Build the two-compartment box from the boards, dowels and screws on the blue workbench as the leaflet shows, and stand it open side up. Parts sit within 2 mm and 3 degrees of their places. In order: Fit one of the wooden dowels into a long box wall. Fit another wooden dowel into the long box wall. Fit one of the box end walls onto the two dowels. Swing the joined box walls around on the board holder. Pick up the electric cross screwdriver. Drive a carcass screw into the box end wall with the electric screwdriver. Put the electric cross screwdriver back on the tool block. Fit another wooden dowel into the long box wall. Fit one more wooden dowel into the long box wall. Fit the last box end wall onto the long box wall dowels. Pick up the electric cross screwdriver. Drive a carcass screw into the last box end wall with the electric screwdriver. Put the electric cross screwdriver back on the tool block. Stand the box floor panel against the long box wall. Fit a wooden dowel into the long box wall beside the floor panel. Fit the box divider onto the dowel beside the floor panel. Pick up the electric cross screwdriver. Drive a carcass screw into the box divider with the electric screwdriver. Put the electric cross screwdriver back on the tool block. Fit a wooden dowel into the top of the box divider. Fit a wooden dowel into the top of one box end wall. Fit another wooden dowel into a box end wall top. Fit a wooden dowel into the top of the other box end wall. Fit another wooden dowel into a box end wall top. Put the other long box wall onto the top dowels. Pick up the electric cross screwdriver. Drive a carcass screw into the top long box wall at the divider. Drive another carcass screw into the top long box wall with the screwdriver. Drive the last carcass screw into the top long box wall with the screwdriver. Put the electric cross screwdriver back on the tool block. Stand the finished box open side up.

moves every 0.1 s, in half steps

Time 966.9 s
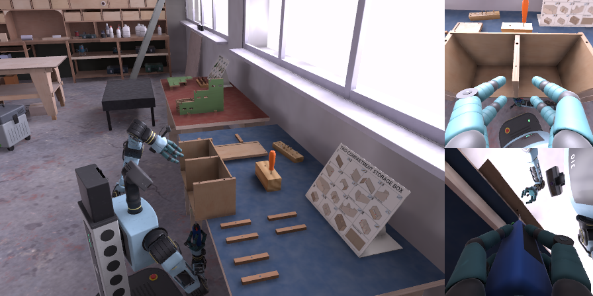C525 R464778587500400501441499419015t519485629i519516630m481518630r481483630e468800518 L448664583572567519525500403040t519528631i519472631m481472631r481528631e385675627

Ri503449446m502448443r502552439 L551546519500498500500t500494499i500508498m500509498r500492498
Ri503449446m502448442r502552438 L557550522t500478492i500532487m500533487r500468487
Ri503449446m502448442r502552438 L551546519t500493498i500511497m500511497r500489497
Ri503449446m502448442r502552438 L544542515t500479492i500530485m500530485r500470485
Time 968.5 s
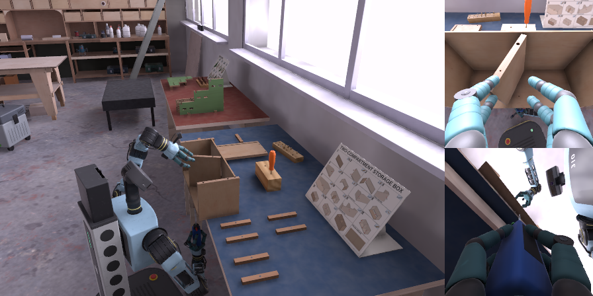C525 R464778587500400501441500419015t519485629i519516630m481518630r481483630e468800518 L460672587574564521526502403045t519522631i519461634m481454634r481522631e390679632

Ri503449446m502448442r502552438 Li500505501m500518499
Ri503449446m502448442r502552438 Li500507501m500521498
Ri503449446m502448442r502552438 Li500509500m500523497
Ri503449446m502448442r502552438 L510512499i500510499m500524496
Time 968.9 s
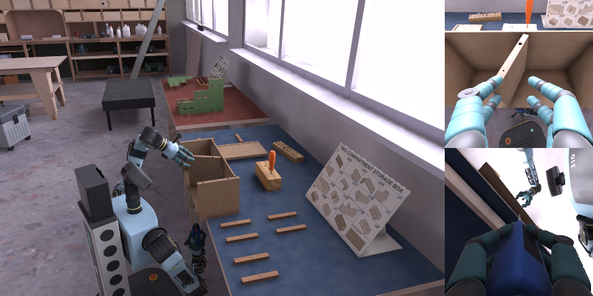C525 R464778587500400501441500419015t519485629i519516630m481518630r481483630e468800518 L459672588573564522527502404040t519522631i519466634m481461633r481522631e390679632

Ri503449446m502448442r502552438 Li500511498m500526495
Ri503449446m502448442r502552438 Li500512498m500528494
Ri503449446m502448442r502552438 Li500513497m500530493
Ri503449446m502448442r502552438 Li500515497m500531492
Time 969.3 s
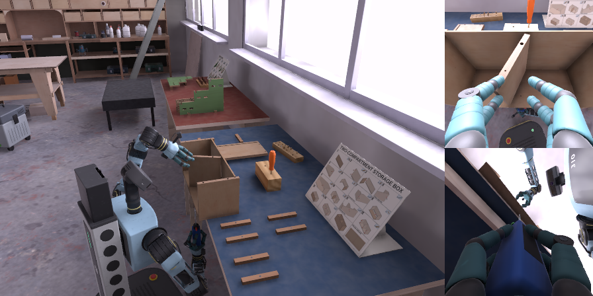C525 R464778587500400501441500419015t519485629i519516630m481518630r481483630e468800518 L459672588573565523528502404036t519522631i519470633m481465633r481522631e390679632

Ri503449446m502448442r502552438 Li500516496m500533491
Ri503449446m502448442r502552438 L508510493t500506501i500510496m500528491r500506500
Ri503449446m503448442r502552438 L500502491m500528491
Ri503449446m503448442r502552438 L492494489491508500500t500507500i500507495m500526491r500507500
Ri503449446m503448442r502552438 L484488496491514500500
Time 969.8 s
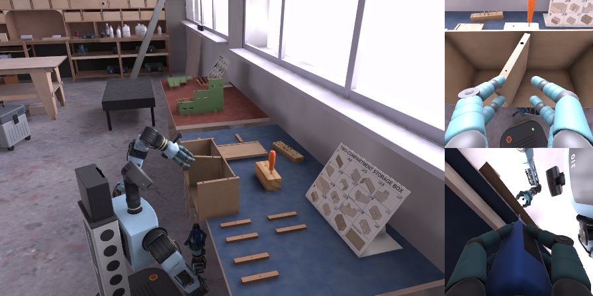C525 R464778587500400501441499419015t519485629i519516630m481518630r481483630e468800518 L459672588572566523528503404041t519528631i519471633m481468631r481528631e390679631

Ri503449446m503448442r502552438 L481484506492522498500i500508495m500526492
Ri503449446m503448442r502552438 L481482519492530498500
Ri503449446m503448442r502552438 L484484530492538498500i500507494
Ri503449446m503448442r502552438 L486486538492542498500
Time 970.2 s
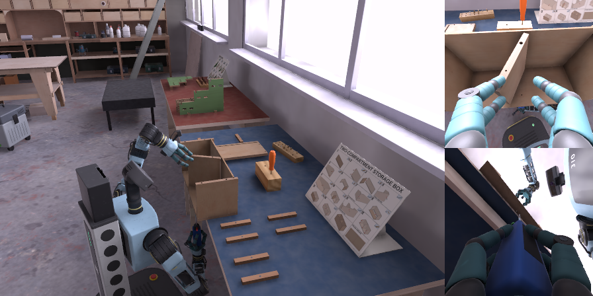C525 R464778587500400501441499419015t519485629i519516630m481518630r481483630e468800518 L458671591573567512515501401043t519530631i519472632m481470630r481530631e389681638

Ri503449446m503448442r502552438 L491488541492544498500m500524494
Ri503449446m503448442r502552438 L494490540493542496500i500504494
Ri503449446m503448442r502552438 L495490534495536497500i500502494m500523495
Ri503449446m503448442r502552438 L495490522496524495500i500500495m500523496
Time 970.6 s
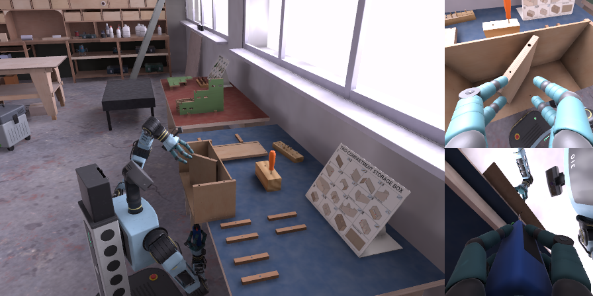C525 R464778587500400501441499419015t519485629i519516630m481518630r481483630e468800518 L457671597572569493492498400038t519530631i519476631m481472629r481530631e390686648

Ri503449446m503448442r502552438 Li500499495
Ri503449446m503448442r502552438 Li500497495m500522497
Ri503449446m503448442r502552438 Li500496495
Ri503449446m503448442r502552438 Li500495498m500519497
